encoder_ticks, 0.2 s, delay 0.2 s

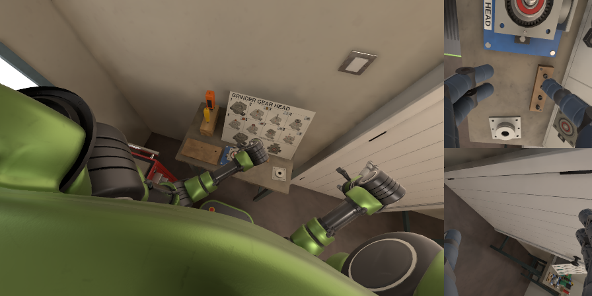R joints 31 -10 130 0 -110 0, 436 -433 242, 66 -39 -64, 55 -33 77, 126, tips 0 -75 146, 12 74 147, -12 74 147. L joints -40 -2 101 -29 -71 -134, 434 -14 95, 0 1 -100, 100 6 0, 54, tips 0 36 146, 12 -35 146, -12 -35 147. Torso joints 755. Base. Head 20 66. Camera 88 19 918, 38 14 -91, 34 -94 0
2397,1934,3528,2046,796,2048,126,0,-75,146,12,74,147,-12,74,147,1587,2028,3197,1722,1246,528,54,0,36,146,12,-35,146,-12,-35,147,755,0,0,2048,2276,2798

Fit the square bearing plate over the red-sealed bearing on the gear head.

2398,1933,3528,2047,797,2047,126,0,-75,146,12,74,147,-12,74,147,1498,2121,3044,1771,1354,446,54,0,37,146,12,-35,146,-12,-35,146,755,0,0,2048,2276,2798
